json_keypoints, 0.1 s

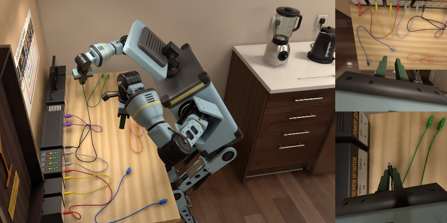R 578 -462 84, 10 -42 -90, -98 -22 0, 11. L 411 284 320, 15 -3 -99, -21 -98 -1, 23. Base. Camera 508 1364 1184, -21 -78 -59, -97 22 5
{"right": {"points": [565.6, -411.1, 191.7, 592.6, -458.6, 83.8, 562.7, -465.4, 83.7]}, "left": {"points": [392.2, 286.7, 438.2, 406.3, 262.7, 319.6, 415.2, 304.3, 319.8]}, "base": [0.0, 0.0, 0.000]}

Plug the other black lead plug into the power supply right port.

{"right": {"points": [563.9, -447.2, 205.4, 596.4, -488.2, 97.0, 578.7, -497.6, 97.0]}, "left": {"points": [392.2, 286.5, 438.2, 406.3, 262.5, 319.5, 415.2, 304.2, 319.8]}, "base": [0.2, 0.1, 0.000]}
